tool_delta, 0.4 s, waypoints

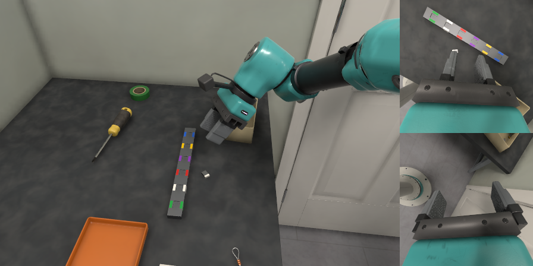R 421 321 558, -59 81 -3, -51 -33 79, 94. L 27 442 504, -58 78 -25, -28 10 96, 37. Camera 1342, 0 66 75, 100 0 0

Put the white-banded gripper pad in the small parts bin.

R500500500 L487468553512517470508
